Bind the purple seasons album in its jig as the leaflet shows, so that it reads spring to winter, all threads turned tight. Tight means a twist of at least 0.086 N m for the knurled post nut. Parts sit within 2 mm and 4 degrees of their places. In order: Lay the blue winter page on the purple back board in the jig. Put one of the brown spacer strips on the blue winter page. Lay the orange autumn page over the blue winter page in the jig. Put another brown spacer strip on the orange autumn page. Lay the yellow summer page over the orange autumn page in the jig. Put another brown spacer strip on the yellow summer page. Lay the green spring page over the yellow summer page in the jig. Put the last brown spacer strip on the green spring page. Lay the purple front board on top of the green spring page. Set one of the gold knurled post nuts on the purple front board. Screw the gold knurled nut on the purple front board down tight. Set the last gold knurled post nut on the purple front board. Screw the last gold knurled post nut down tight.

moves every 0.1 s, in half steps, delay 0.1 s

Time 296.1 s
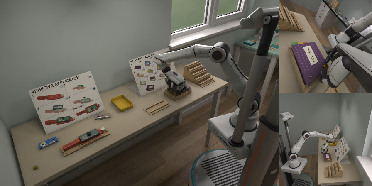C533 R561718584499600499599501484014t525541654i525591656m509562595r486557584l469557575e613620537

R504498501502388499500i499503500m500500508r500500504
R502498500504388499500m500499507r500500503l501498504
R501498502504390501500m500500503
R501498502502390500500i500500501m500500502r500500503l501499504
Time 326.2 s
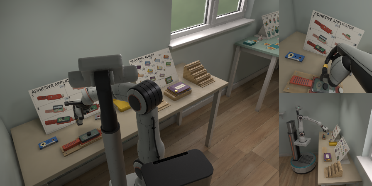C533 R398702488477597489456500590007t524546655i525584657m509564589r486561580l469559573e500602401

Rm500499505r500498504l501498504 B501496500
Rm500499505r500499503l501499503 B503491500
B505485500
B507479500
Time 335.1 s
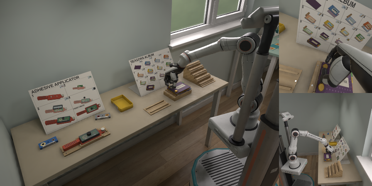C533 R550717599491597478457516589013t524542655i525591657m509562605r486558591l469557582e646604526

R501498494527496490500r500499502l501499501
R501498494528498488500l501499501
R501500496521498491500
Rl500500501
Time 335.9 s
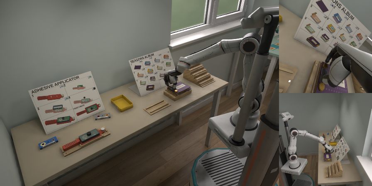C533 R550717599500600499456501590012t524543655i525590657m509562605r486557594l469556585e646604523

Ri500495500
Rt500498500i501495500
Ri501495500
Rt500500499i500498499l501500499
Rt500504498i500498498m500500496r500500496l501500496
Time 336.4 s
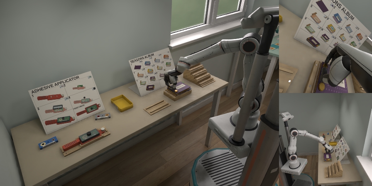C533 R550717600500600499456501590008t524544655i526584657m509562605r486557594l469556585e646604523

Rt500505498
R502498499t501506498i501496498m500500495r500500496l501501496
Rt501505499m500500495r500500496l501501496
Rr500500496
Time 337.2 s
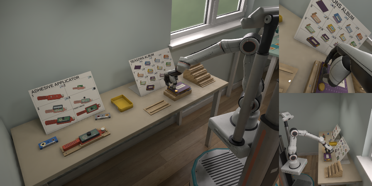C533 R550717599500600499457501590006t525546654i526584656m509562594r486558584l470558576e646604523

R502500499502572500500m500501496l500501497
R502500499500588498500r500502498
R502500499500596498500
R502500499500598498500
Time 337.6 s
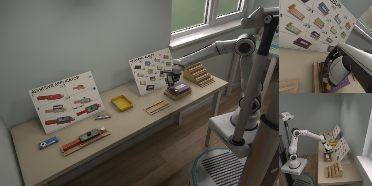C533 R551717599499600500512501599006t525546654i526584656m509563590r486559580l469559573e634607526

R502500499499598498500m500501499r499502499
R502500499499602496500
R500502498499604496500
R500502498497606497500
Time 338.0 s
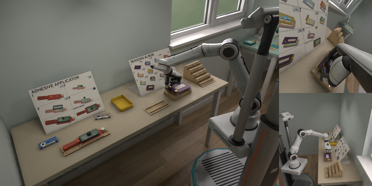C533 R551717599500600501577500564007t525546654i526584656m509564589r485561580l469559572e615618534

R501502496496610499500
R500502498498612500500
R500502498498610500500
R500502498498610501500
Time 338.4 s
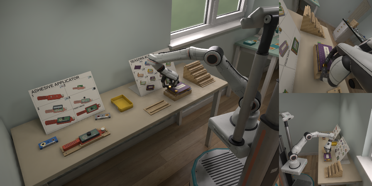C533 R551717599500600501599500486007t525546654i526584656m509564589r485561580l469559572e604634548

R502502499498608501500
R502500499496600501500
R502500499496588501500t501505499
R502500499498560501500t501503499i500498499
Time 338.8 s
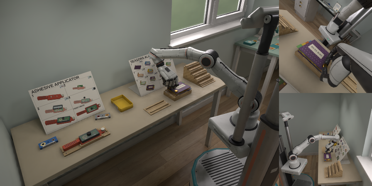C533 R550717598502600501561500420007t524546654i526583656m509564589r485561580l469559572e606639558

R504500499499524504500t501500500i500501500
Rt500499500
R502502500t500498500i500502500
R502504500500480502500t500498500i499503500
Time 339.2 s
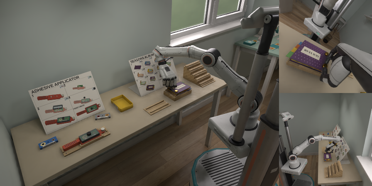C533 R550717598501600500545500411008t524545654i526584656m509564589r485561580l469559572e608638559

R504502501500452502500t500496500i499504500
R502500499500426500500i500504500
R502498499500410500500t500499500i500503500m500499502r500499501l500499501
R502498499502400499500i500503500m500499508r501496504l500498505
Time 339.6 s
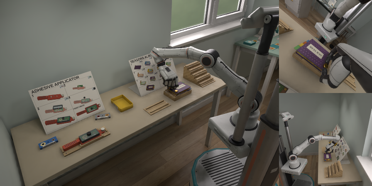C533 R550718599499600499577500436015t524541654i525589656m509564589r485561580l469559572e604638554

R504498499502394499500t500501501m500497511r501497509l500498504
R504498499502390499500m499498510l501498508
R504496501502390499500i499500501m499500507r500500505
R502496499502390499500r499500503l501499505
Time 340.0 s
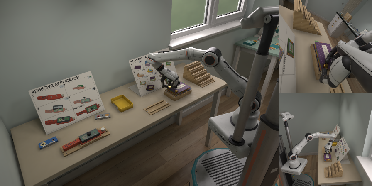C533 R551718599499600499599501512013t524542655i525591656m509561601r486557588l469556579e608626541

R500496500504392499500i499500501r499500503
R500496500504396501500m500500501
R500496500502398500500
R500498500501400502500i500500501r500500501
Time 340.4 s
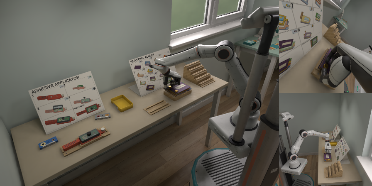C533 R551718600501600499560500580014t524542655i524591656m509562603r486557591l469556583e624612530

R500498498501402502500
R502498499501404502500t500502500i500499501m500500502r500500502l501500502
R500498498501412502500t500505500i500495500
R502498499499418504500i500494500
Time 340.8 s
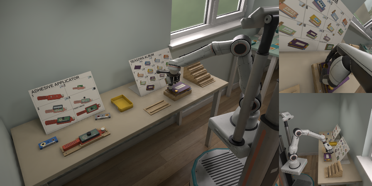C533 R550718600502600500491501600012t524543655i525591657m509561604r486557593l470555584e640605524

R502498499499438504500t500499500i501494500
R504498501501470504500i501494500
Ri501494499
Ri501494499
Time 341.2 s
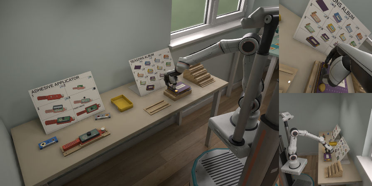C533 R550718600501600500456500590009t524542655i526584657m509561605r486557594l470555585e646604523

R502498499500516502500t500503499i500498499l500500499
R502498499500544500500t500504498i500498498m500500496r500500496l500500497
R503500497500568500500t500505499i500497498l501500496
R502498499500584500500t501504499m500500495r500500496l501501496
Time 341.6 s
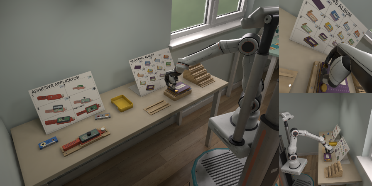C533 R550718600500600499477501597008t524544654i525584657m509561603r486557591l470556583e641605524

R504498499500594498500i501495498m500500495r500500496l501501496
R503500497501598496500t501504499r500501496
R503500497501600496500i501495497m500500496r500501496l501501497
R501500496499602498500t500506498i501494497m500500496r500501496l500501497
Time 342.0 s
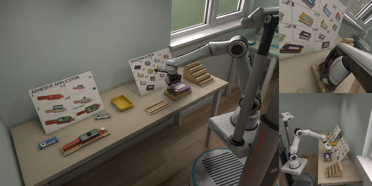C533 R551718600499600500546500589007t525545654i526583657m509561597r486558586l470557578e624612530

R501500496499604498500m500500496r500501496l500501497
R501500496499606498500m500500496r500501496l500501497
R501500496499608498500
R501500496496610499500m500501497r500501497l500501498
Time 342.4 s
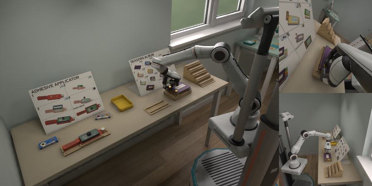C533 R551717599500600501596500529006t524545654i526583657m509562592r486559582l469558574e608626541

R501500496496610501500
R499500498498610501500m500502498r499502498l500501499
R499500498498608500500
R499498498498600501500
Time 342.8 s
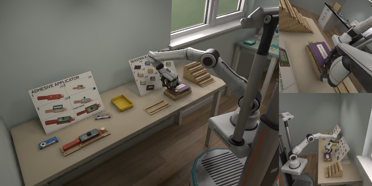C533 R551718599501600501586500448007t524545654i526583657m509563589r486560579l469559572e604638554

R500498498498586501500
R500496498497562503500t500502499i500497499
R500496498497530503500t500501500i500500501
Rt500499500i500501500
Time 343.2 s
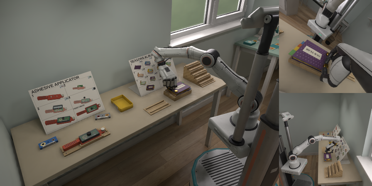C533 R550718599501600500545500411008t524545654i525583657m509564589r485561579l469560572e608638559

Rt500498500i500502499
Rt500498500i500502499
Rt500497500i500503500
Rt500496500i499506500m500498506r500498505l501497503
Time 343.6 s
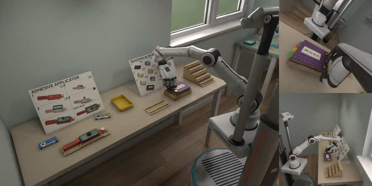C533 R550718598500600500545499411012t524542654i525586657m509564589r485561579l469560572e608638559

R502498500500486500500t500498500i499505500m500499508l500498504
R504498499500456500500t500501500m500499508r500498510l501497508
R502500499502430500500m500500509l501500505
R502500499502412500500m500500508r500499506l501500503
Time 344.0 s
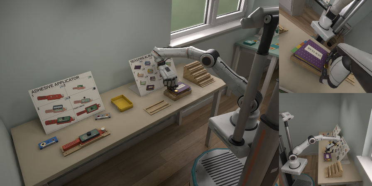C533 R550718599500600500569500428014t524541654i524591657m509562599r486558589l469556580e605639557

R504500499502402499500m500500506r500500503l501500502
R504498499502394499500r500500503l500500502
R504498499502392499500r500500503l500500502
R504498501502390499500m500500501l500500502
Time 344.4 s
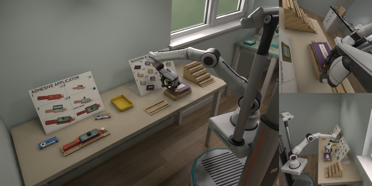C533 R551718599499600499600501497014t524542654i525591656m509562605r486557593l469557582e606630545

R502496500502390499500
R502496500502392499500
R502498500502394500500l501499501
R502498500504398501500i500499500
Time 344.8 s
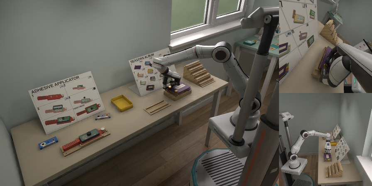C533 R551718600501600498570501572014t524542655i525591656m509562605r486557594l469556584e619616533

R500496500503400503500i500499501
R500496500501400502500
R500498500501404502500
R500498498501410502500t500505500i500495500
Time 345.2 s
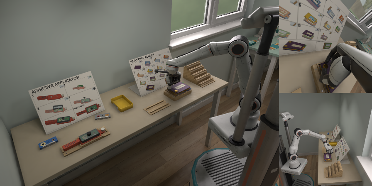C533 R550718600502600499502501600013t524542655i525590657m509562605r486557594l470555584e636606526

R502498499501420504500t500501500
R502498499499434504500t500499500i501494500
R502498500499462504500t500498500i501495500
R502496500t500499500i500499500
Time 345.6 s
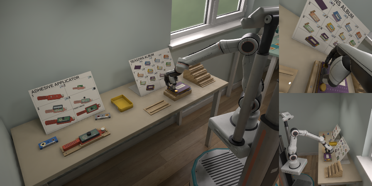C533 R550718600502600499456501590010t524542655i525585657m509562605r486557594l470555584e645604523

Rt500503499i500499499m500500499r500500499
R502498499501510502500t500505498i500497497m500500496r500500496l500501497
R504500499500534500500t501506498i501496497m500499495l501501496
R502500499500560500500t501504499i501497499m500500495r500500496
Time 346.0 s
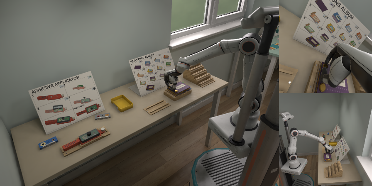C533 R550718599500600499466501594007t524545654i525584655m509562602r486557591l470556581e644604523

R502498499500582500500i501497499m500500495r500500496l501501497
R502498499500592498500i500497499m500500496r500500496l501501497
R502500499501596496500t500505499i500495499m500500496r500501496l500501497
R500500498501600496500m500500496r500501496l500501497
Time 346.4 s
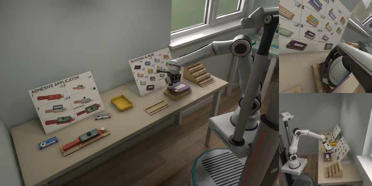C533 R551717599499600500531500595006t524545654i526583656m509561596r486557586l470558578e631609527

R500500498499600498500m500500496r500501496l500501497
R501502496499604498500t502506498i501495498m500500496r500501496l500501497
R502502499499604498500t502506498m500501497r500501496l500501497
R500504498497608497500i501494498
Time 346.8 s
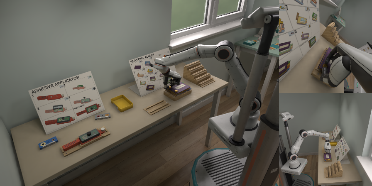C533 R551717599500600501589500545006t524546654i526583657m509562591r486559582l469559574e613620536

R500504498496610499500m500502498r499502498
R500504498496610499500
R500504498496610501500
R499504498498610501500
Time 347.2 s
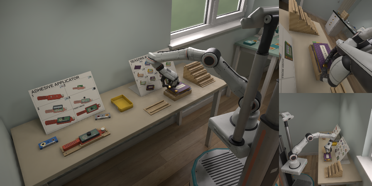C533 R551717599501600501593500464007t524546654i525583657m509564589r486560580l469559573e603635550

R500502498498602501500
R500502500498590501500
R500502500497572503500t501504499i501497499
R502500499497540503500t500501500i500499500
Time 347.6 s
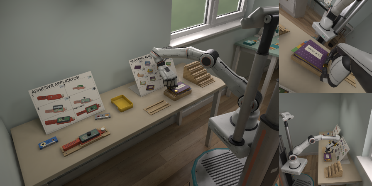C533 R550717599502600501549500413007t524545654i526583657m509564589r486560580l469559573e607638559

R502500499497502503500t500499500i500501500
R502502499497464503500t500499500i499502500
R504502499500434502500t501498500i500503500
R502500499500414500500t500497500
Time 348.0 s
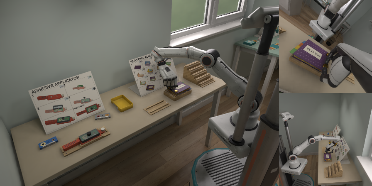C533 R551718599500600500566500425010t525544654i525585657m509564589r486560580l469559573e605639557

R502500499500402500500t500495500i499506499m500499504r500499502l500499502
R502500499502394500500m500498509r501496505l500500504
R504498501502390499500t500500501m500497511r500498508l500498505
R504496501502388499500t500503500i500502501m500499510r500499505l502496506
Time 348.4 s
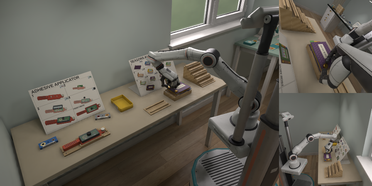C533 R551718599499600499600500493016t524539655i525591656m509561598r486557585l469559576e605631546

R502496500502388499500t500503500i500502501m500500507r500500503l501497507
R502496500502390500500m500500503r500500503
R502496500502396500500m499501502
R502498500502398500500r500500503l501500502
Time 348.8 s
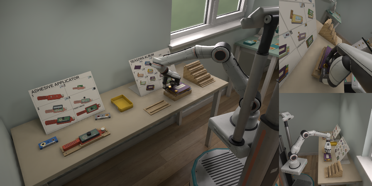C533 R551718600500600499573500568014t525542655i525592656m509561604r486557590l469555583e618616533

R500498498502398500500r500500503
R500498498501400502500i500499501m500500501r500500503
R500498500501402502500i499499501
R500498498501406502500t500504500i500495500
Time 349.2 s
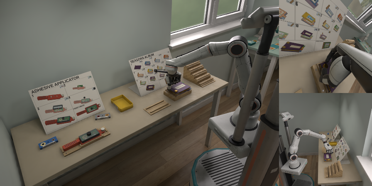C533 R550718600502600499506501600014t525542655i525592657m509562605r486557593l470555584e636607526

R500498498501418504500i501494500r500500501
R500498498499428504500t500504500
R502498499500454502500t499499500i500498499
Rt500501498i501496497m500500498r500500498l500500499
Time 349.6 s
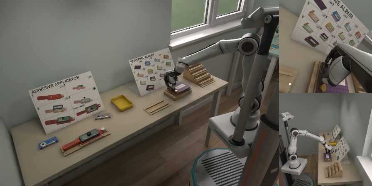C533 R550718600502600500456501590011t525544655i525590658m509562605r486557594l470555584e645604523

Rt500504498i501494497m500500495r500500496l501500496
R502498500501500502500r500500496
Rt500504499i500496499m500500495r500500496l501501496
Rm500500496r500500496l501501496
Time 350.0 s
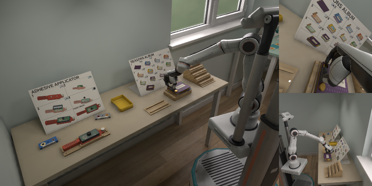C533 R550718599501600500455500589006t525546654i526585655m509562600r486557589l470556580e646604523

R502498500500504502500t500504499m500500496r500500496
R504498501498528500500t500505499i500497499m500500496r500501496l500501497
R504498501500556500500m500500496r500501496l500501497
R502500499500578500500t501506498i501495498m500500496r499501496l500501497
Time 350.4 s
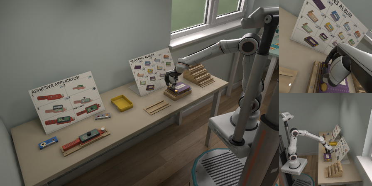C533 R550718599500600499475500597006t524547654i525585655m509562594r487558584l470557576e643604524

R502500499500590498500i501494498m500501496r499501497l500501497
R502500499500598498500r499501497
R502500499500600498500t500506498m500502498r500502498l500501498
R502500499499600498500m500502498l500501499
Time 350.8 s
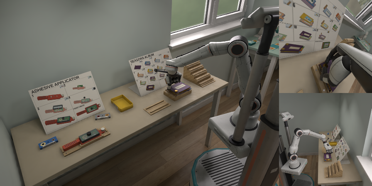C533 R551717600499600501545500589006t525547655i525584656m509563590r486559580l469558573e627610528

R503500497497602497500t500507497r500502499
R503500497497606497500
R503502497499608498500
R501502496499608498500
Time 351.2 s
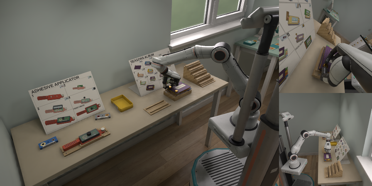C533 R551717599500600501595500530007t524547655i525584656m509564589r486560580l469559572e610624539

R501502496496610499500
R501502496496610501500
R501500496498610501500
R501500496498604501500
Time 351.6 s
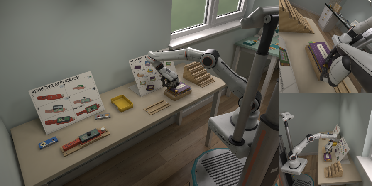C533 R551717599501600501586500449007t524547654i525584656m509564589r486560580l469559572e603637553

R500500498498594501500
R500498498497578503500t501505498i501496498
R500498498497546503500t500502500i500499500
R500498498497510503500t500499500i500501500
